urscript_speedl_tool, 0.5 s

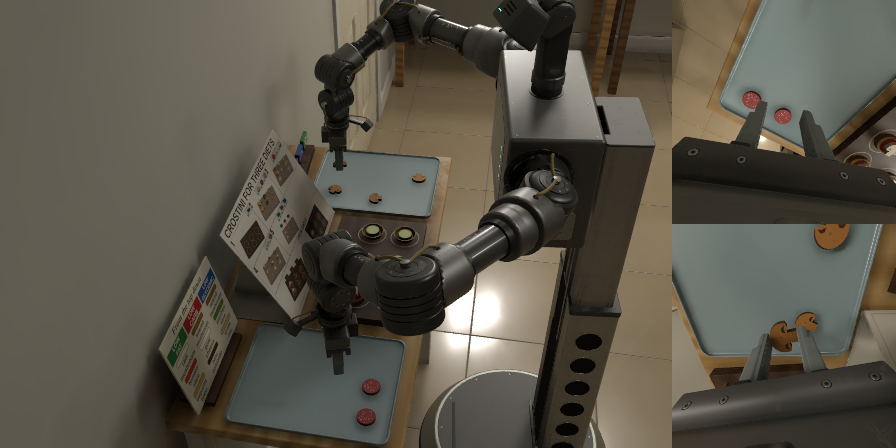R -57 1265 1751, 0 100 1, -1 1 -100, 33. L -62 1211 997, 0 100 0, -14 0 99, 42. Base. Camera 1346, -3 65 76, 100 5 0

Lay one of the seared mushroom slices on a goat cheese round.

speedl(in_tool([0.032, 0.276, -0.005, 0.02, 0.00, -1.08]), a=5) # right
rq_move(181) # right
speedl(in_tool([0.000, 0.000, 0.000, 0.00, 0.00, 0.00]), a=5) # left
rq_move(157) # left
set_base([0.000, 0.000, 0.000])
